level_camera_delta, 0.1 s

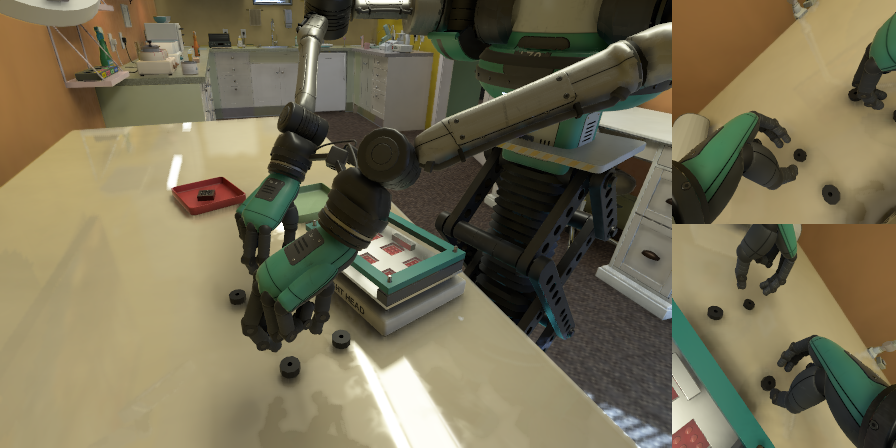R -93 335 491, 0 100 0, -53 0 -85, 35, tips 15 22 125, 24 72 125, 6 72 126, -10 40 66, -21 39 60. L -46 312 321, 2 100 0, 94 -2 34, 35, tips 15 -22 125, 23 -72 126, 6 -72 125, -10 -40 66, -21 -39 59. Base. Camera 380, 0 47 88, 100 -1 0

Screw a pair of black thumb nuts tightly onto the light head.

R499502500500499500501t500500500i500500500m500500500r500500500l500500499 L492521496500509501501t500500500i500500500m500500500r500500500l500500500 B500500500
